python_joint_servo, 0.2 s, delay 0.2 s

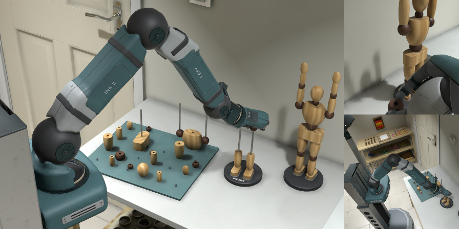R joints 5 42 107 -20 53, 709 -22 203, 45 45 -78, 71 -71 0, 10, tips 15 28 125, 15 62 125, 7 45 63. Torso joints 626. Camera -395 -1052 1194, 51 67 -54, 80 -60 0
arm.servo_j([0.090, 0.727, 1.866, -0.351, 0.933])
arm.gripper.move(0.010)
arm.move_thumb(0.015, 0.028, 0.125)
arm.move_index(0.015, 0.062, 0.125)
arm.move_middle(0.007, 0.045, 0.063)
torso.move(0.626)

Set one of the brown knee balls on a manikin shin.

arm.servo_j([0.088, 0.748, 1.859, -0.366, 0.934])
arm.gripper.move(0.000)
arm.move_thumb(0.015, 0.037, 0.123)
arm.move_index(0.016, 0.054, 0.123)
arm.move_middle(0.007, 0.044, 0.063)
